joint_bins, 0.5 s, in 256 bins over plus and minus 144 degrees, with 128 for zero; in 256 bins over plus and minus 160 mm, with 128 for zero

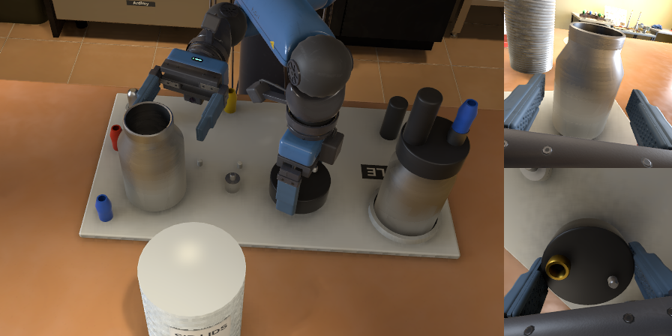R joints -28 50 41 0 -91 -41, 631 75 51, 0 0 -100, -93 36 0, 90. L joints -45 8 84 -76 -31 -103, 583 -128 106, 96 -25 -9, -25 -97 0, 94. Torso joints 775. Camera 1193 20 736, -65 -2 -76, -9 99 5

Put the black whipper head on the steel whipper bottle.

128 133 131 128 120 81 233 128 128 128 128 128 128 255 128
